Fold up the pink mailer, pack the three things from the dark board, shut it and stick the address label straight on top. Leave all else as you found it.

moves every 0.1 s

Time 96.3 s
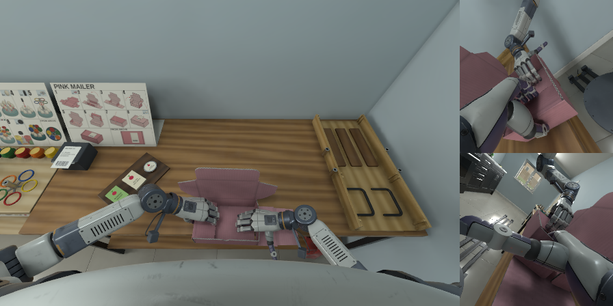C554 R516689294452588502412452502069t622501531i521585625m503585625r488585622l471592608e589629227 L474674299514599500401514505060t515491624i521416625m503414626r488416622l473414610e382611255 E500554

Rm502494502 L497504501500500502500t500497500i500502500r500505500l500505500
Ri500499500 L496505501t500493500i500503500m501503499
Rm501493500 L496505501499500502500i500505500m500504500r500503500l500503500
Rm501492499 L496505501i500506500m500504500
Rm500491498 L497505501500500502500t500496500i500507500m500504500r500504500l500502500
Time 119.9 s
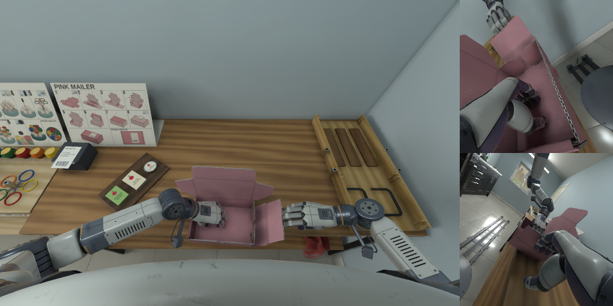C554 R551666293450587504414450506060t515509624i521584626m504585625r488585621l473587609e611612219 L482684299499600500400499494030t515476624i521430626m504431625r488431621l472429610e390616261 E500554

R463478504
R464486504 Li500494501
R465492504
R467497504
R468501503
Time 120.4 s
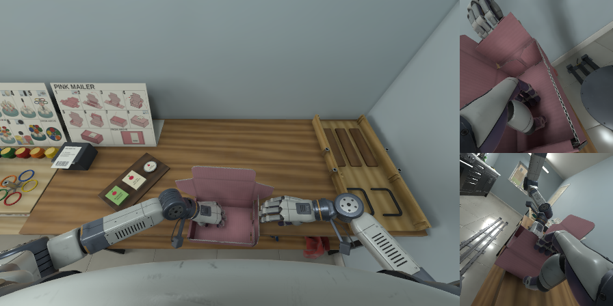C554 R532658295450587504414450506060t515509624i521584626m504584625r488585621l473587609e607616221 L482684299499600500400499494030t515476624i521430625m504431625r488431621l472429610e389616261 E500554

R469506503500500500500
R470511503500500498500 Li500494502
R474516503500500495500 Li500495502
R479520502499500491500i500503500
R483521502499500487500
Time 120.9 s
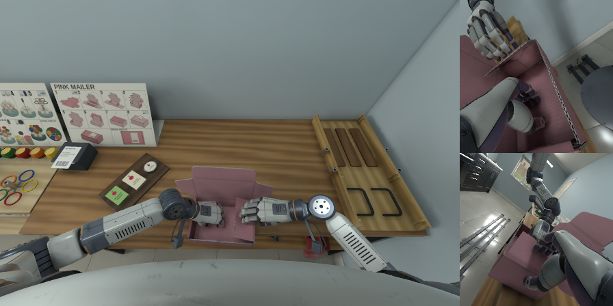C554 R518665296457590503410456507060t515509624i521583625m504584625r488585621l473587609e599623226 L482684299499600500400499494030t515476624i521431626m504431625r488431621l472429610e389616261 E500554

R487521502499500484500
R490519502499500483500
R491518502499500482500
R494513502499501485500i500499500m500500501 Li500495501
R498506502
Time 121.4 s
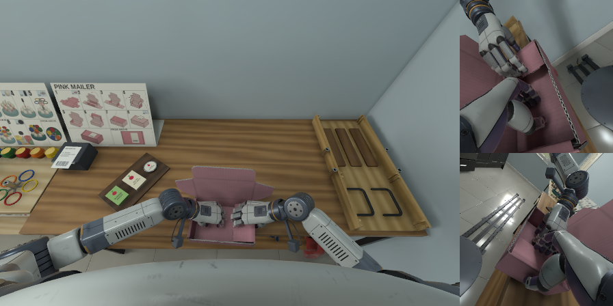C554 R513674296485599501401484508061t515509624i521585625m504585625r488585621l473587609e594627233 L482684299499600500400499494030t515476624i521431626m504431625r488431621l472429610e390616261 E500554

R500502501500500498500
hold
hold
R501503501t500505500i500495500r500495500l500495500
R502505501499500498500
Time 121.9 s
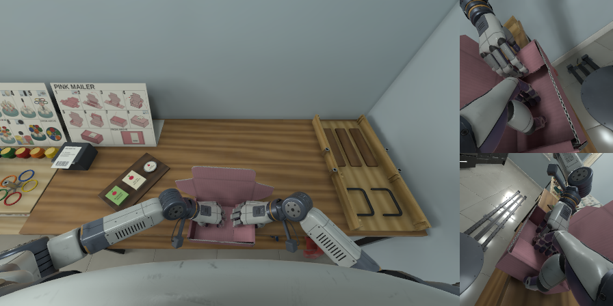C554 R513675296486599501401486508060t515510624i521584625m504586626r488584621l473586609e594627233 L482684299499600500400499494030t515476624i521431626m504431625r488431621l472429610e390616261 E500554

R503505501t500505500i499500500r500495500l500495500
R503505501500500498500t500505500i500497500m500497499 Li499496500
R503505501500500498500t500505500i500495500
R503505501500500498500t500505500r500498500l500499500
R503505501500500498500t500505500i500494500m500497500r500497500l500498500 Li500497501
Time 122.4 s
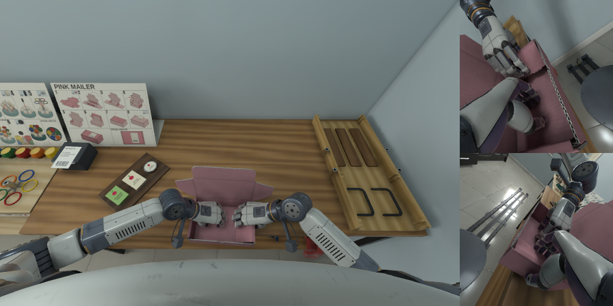C554 R515677296490599501401489508051t515517624i521583626m504584625r488579621l473581609e594627233 L482684299499600500400499494030t515476624i521430625m504431625r488431621l472429610e390616261 E500554

R504505501500500498500i500494499m500496500r500497500l500497500 Lt501495499i500501500m500501500
R504504501499500498500t500504499i500493499r500496500l500497500 Lt501491499i500504500m500502500
R503504501499500498500t500504499m500496500r500499500l500497500 Lt501490498
R503504501500500498500t500504499i500494500l500497500 Li500504500m500502500
R502504501500500498500m500497500r500499500l500497500 Lt499507501i500500501m500498501
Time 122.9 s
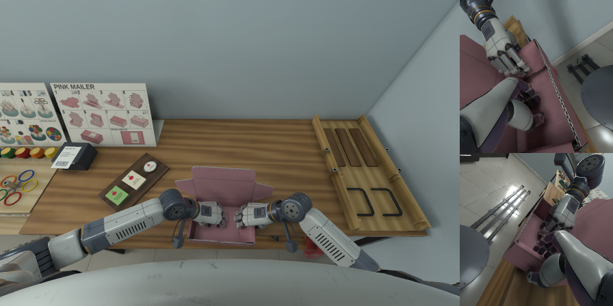C554 R517679296493600501401493508041t516523623i521578625m504579625r488577621l472576609e594627233 L482684299499600500400499494019t516466622i521432624m504433625r488431621l472429610e390616260 E500554

R501503501t500502500i499494500m500497500
Rt500502500m500497500l500498500
Rt500502500i500495500m500497500l500498500 L500501501500500500500m500497501
Rt500503500i500495500m500497500l500498500 Li500500501
R500500501r500499500l500498500 Li500500501
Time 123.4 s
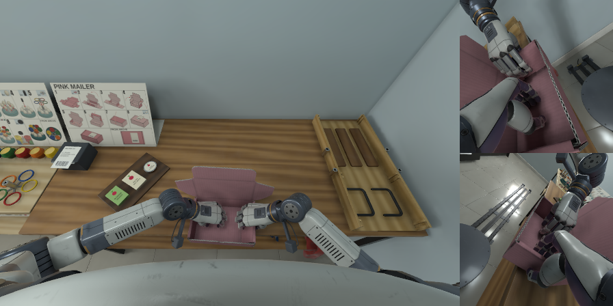C554 R517680295494600500400494508034t516525624i521574625m504575625r488576621l472573609e595627233 L482684298500600500400500494029t515475624i521432625m504431625r488431621l472429610e390616260 E500554

Rt500505499i500495499m500497499l500498500 Lm499500500
Rt500507499i500494499m500497499l500497500
Rt500508499i500493499r500499500 Lm500501500
Rt500508498m500497500
Rt500510498i499493499m500497500r500499500l500499500 Li500498500
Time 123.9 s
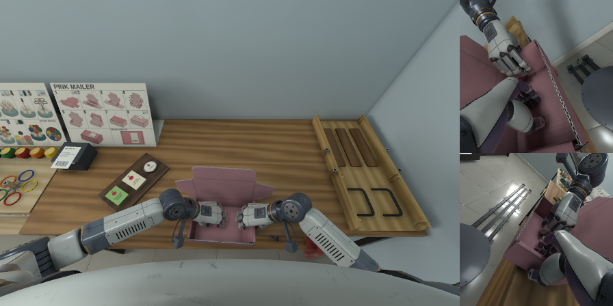C554 R517680295494600500400494508029t516527624i521571625m504572625r488575621l472569609e594627233 L482684299500600500400500494029t515475624i521432626m504431625r488431621l472429610e390616260 E500554

Rt501512497i499493498m500496499r500498500l500499500 L497504500500500501500
Rt501513497i500493498l500498500 L494508500500500503500
R500501500500500499500t501513497i500493499m500497500r500498500 L493510500
R501503500t501513496i500493499m500497500r500498500 L494511499i500497500
R501504500500500498500t501514496i500492499m500496500r500498500l500498500 L494510499499500503500
